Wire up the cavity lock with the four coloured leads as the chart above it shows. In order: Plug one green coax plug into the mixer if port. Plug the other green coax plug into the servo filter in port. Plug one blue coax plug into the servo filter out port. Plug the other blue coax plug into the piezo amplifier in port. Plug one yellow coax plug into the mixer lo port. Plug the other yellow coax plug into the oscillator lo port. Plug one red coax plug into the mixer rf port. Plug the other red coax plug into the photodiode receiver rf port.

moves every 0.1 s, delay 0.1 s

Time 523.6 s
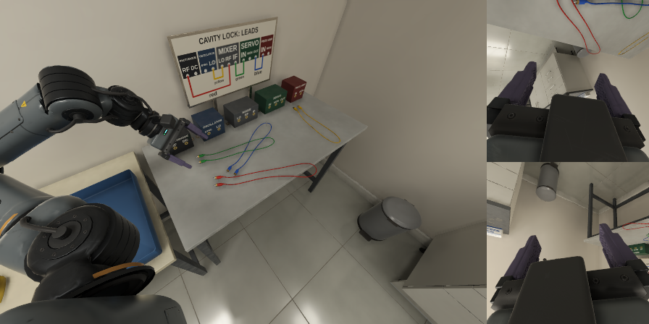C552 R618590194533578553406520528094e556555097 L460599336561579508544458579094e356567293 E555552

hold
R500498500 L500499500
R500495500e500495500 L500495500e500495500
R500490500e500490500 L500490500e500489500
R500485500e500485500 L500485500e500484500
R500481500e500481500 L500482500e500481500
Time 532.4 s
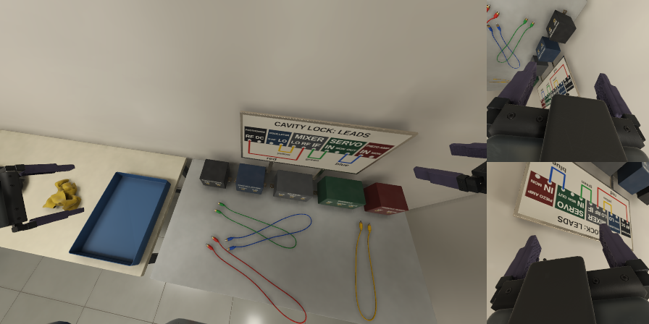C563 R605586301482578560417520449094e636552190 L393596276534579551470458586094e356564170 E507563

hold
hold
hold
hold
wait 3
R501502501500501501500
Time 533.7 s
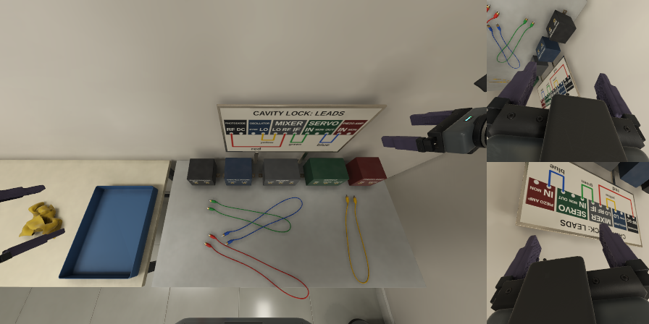C565 R597591314473577558416511447094e641557208 L389596265528579554460458582094e364564155 E500564

R501534510493518516500e503528507
R497541510491520519500e501535510
R493547511489521521500e500536512
R488552511487522522500e497540513
R480555511486524522500e493544518
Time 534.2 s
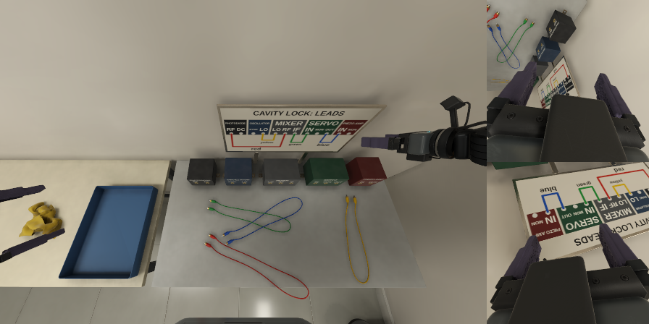C565 R597611320467576556406473480094e642573212 L389596265528579554460458582094e364564155 E500564

R472561509484525522500e490545518
R463563508482524523500e486545520
R454564505480524522500e482546522
R445563502479524520500e477544524
R436562498478523519500e473543525
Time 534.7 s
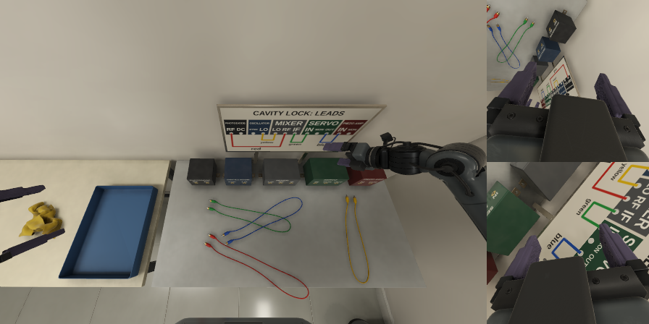C565 R579645325457577548429439536094e635598223 L389596265528579554460458582094e364564155 E500564

R428558493477522517500e469540526
R423553489477520515500e465537527
R420547484477519512500e462533527
R419542479478518510500e459530526
R419535476479516507500e458526525
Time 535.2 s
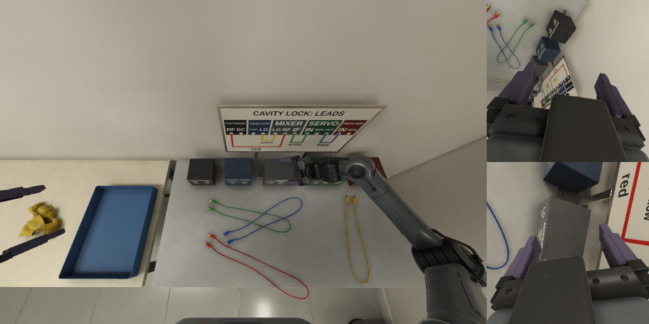C565 R538677320449580531473450582094e617620238 L389596265528579554460458582094e364564155 E500564

R422530473481515505500e457521524
R426525471483514503500e457517521
R431520469485512502500e457513519
R436515468487511500500e459510518
R444511470489510499500e462507515
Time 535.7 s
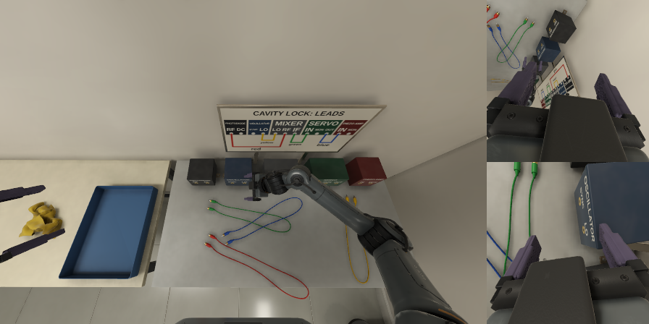C565 R496693305449584517502481598094e593632251 L389596265528579554460458582094e364564155 E500564

R452508472491509499500e465505513
R459507474493508499500e469503510
R465505477495506498500e472502508
R472503480496505498500e476500507
R478502484497505499500e481500505
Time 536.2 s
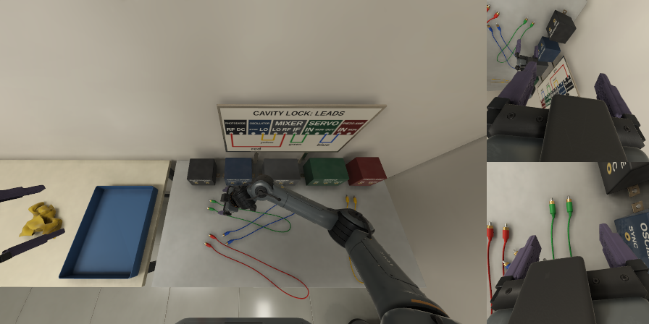C565 R469697290453588511518497598094e574634257 L389596265528579554460458582094e364564155 E500564

R485501489498503499500e486500503
R490501493499502499500e491500502
R495500497e496499501
R499500499
hold
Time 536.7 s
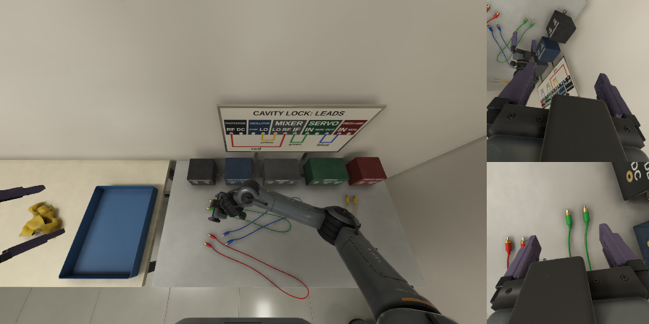C565 R461698284455589511524500597094e567634259 L389596265528579554460458582094e365564155 E500564

hold
R498508500500500501460
R496516501500500501460
R495518500500499500460
R495514501
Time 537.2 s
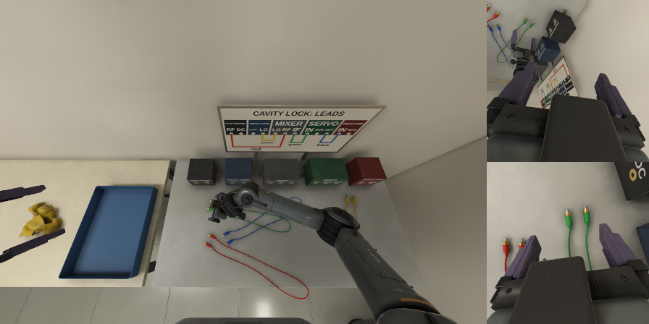C565 R461702284455589511524500597093e566635258 L389596265528579554460458582094e364564155 E500564

R497508501500500500460
R500503500500500500468
hold
hold
hold
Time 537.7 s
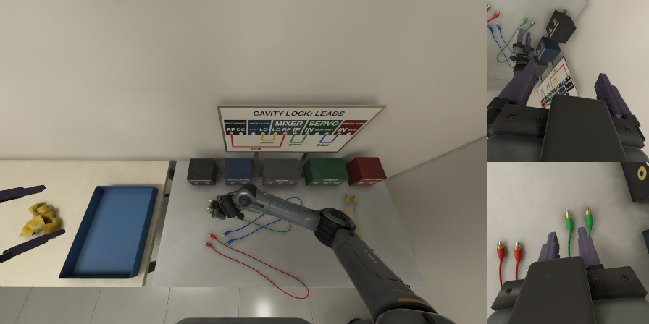C565 R459706284455589511523500597032e564636258 L389596265528579554460458582094e365564155 E500564

hold
R496506501
R492513503500501500500
R489518503
R489520503
R492518503
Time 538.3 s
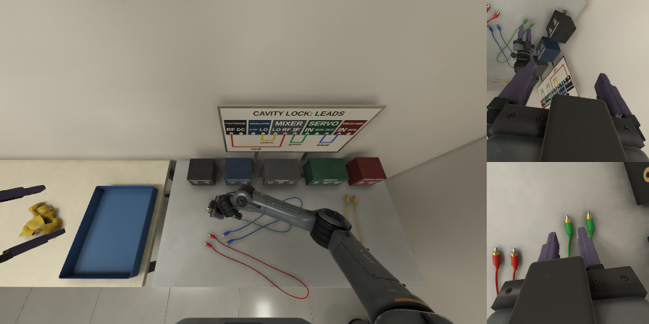C565 R456711285455589511524500597032e560636257 L389596265528579554460458582094e365564155 E500564

R494515502
R496512501
R498510500
hold
R500501500
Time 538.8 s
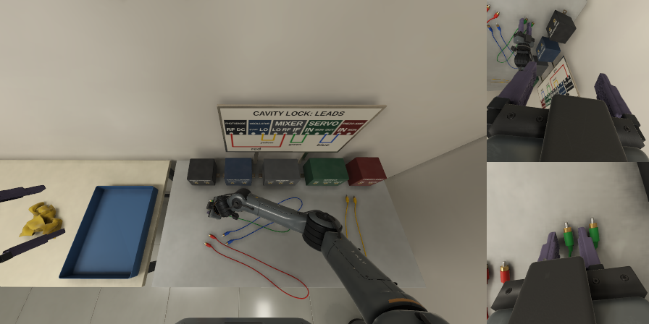C565 R453719286455589511524500597032e555637256 L389596265528579554460458582094e365564155 E500564

hold
hold
R500500500500500500468
hold
hold
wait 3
